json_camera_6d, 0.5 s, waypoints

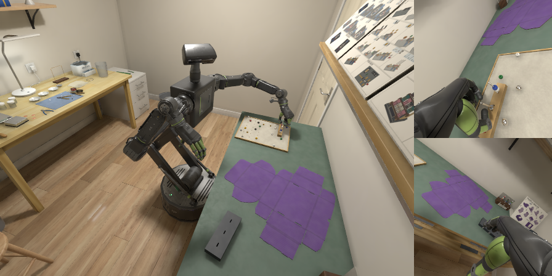R -67 54 894, -6 80 60, 89 32 -32, 96, tips 15 -12 123, 21 106 124, 4 106 125, -13 107 122, -28 104 102. L 549 -94 1463, -6 80 60, -47 -55 69, 12, tips 18 -28 106, 17 -66 108, 6 -44 74, -10 -41 63, -22 -40 59. Base. Camera 835, 6 -80 -60
{"right": {"position": [-0.067, 0.054, 0.894], "rotation": [0.447, -0.517, 0.730, 0.892, 0.315, -0.323], "gripper": 0.096, "thumb": [0.015, -0.012, 0.123], "index": [0.021, 0.106, 0.124], "middle": [0.004, 0.106, 0.125], "ring": [-0.013, 0.107, 0.122], "little": [-0.028, 0.104, 0.102]}, "left": {"position": [0.549, -0.094, 1.463], "rotation": [-0.883, 0.242, -0.403, -0.466, -0.553, 0.690], "gripper": 0.012, "thumb": [0.018, -0.028, 0.106], "index": [0.017, -0.066, 0.108], "middle": [0.006, -0.044, 0.074], "ring": [-0.010, -0.041, 0.063], "little": [-0.022, -0.040, 0.059]}, "base": [0.000, 0.000, 0.000]}

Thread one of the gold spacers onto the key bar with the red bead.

{"right": {"position": [-0.067, 0.054, 0.894], "rotation": [0.447, -0.517, 0.730, 0.892, 0.315, -0.323], "gripper": 0.096, "thumb": [0.015, -0.012, 0.123], "index": [0.021, 0.106, 0.124], "middle": [0.004, 0.106, 0.125], "ring": [-0.013, 0.107, 0.122], "little": [-0.028, 0.104, 0.102]}, "left": {"position": [0.515, -0.128, 1.488], "rotation": [-0.986, 0.048, -0.162, -0.158, -0.607, 0.779], "gripper": 0.012, "thumb": [0.018, -0.028, 0.106], "index": [0.017, -0.066, 0.108], "middle": [0.006, -0.044, 0.074], "ring": [-0.010, -0.040, 0.066], "little": [-0.021, -0.040, 0.059]}, "base": [0.000, 0.000, 0.000]}
